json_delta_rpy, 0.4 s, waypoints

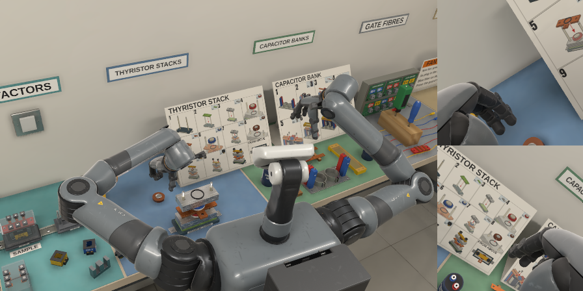R 460 -352 320, 0 0 -100, 100 0 0, 96, tips 17 -13 122, 29 106 124, 6 107 125, -18 107 121. L 568 97 105, 0 0 -100, -95 -31 0, 56, tips 17 -10 123, 27 -83 124, 6 -83 124, -13 -40 67. Base. Camera -465 414 1126, 70 -35 -62, -39 -92 7

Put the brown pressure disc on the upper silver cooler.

{"right": {"position": {"x": -0.1, "y": -0.2, "z": 0.0}}, "left": {"position": {"x": 25.6, "y": 15.1, "z": -63.3}, "rotation": {"roll": -0.2, "pitch": -0.7, "yaw": 3.1}, "grip": 0.59, "thumb": {"thumb_x": 0.1, "thumb_y": 0.6, "thumb_z": -0.1}, "index": {"index_x": -0.1, "index_y": 0.5, "index_z": -0.2}, "middle": {"middle_x": 0.0, "middle_y": 0.0, "middle_z": 0.1}, "ring": {"ring_x": 0.0, "ring_y": 0.0, "ring_z": 0.4}}}
